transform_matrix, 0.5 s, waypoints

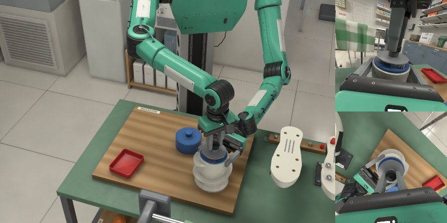R 780 -114 199, 0 0 -100, 34 -94 0, 29. L 777 -111 142, 68 -73 0, -73 -68 0, 99. Base. Camera 1753 -402 1184, -76 10 -64, 14 99 -1
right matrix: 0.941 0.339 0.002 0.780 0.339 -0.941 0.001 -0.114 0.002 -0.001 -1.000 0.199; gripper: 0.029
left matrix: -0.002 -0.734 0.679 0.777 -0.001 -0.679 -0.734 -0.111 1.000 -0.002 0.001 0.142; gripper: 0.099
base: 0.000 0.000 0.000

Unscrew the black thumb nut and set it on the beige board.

right matrix: 0.941 0.338 0.008 0.780 0.338 -0.941 0.008 -0.113 0.010 -0.005 -1.000 0.199; gripper: 0.042
left matrix: 0.004 -0.736 0.677 0.778 -0.013 -0.676 -0.736 -0.111 1.000 -0.006 -0.012 0.140; gripper: 0.080
base: 0.000 0.000 0.001
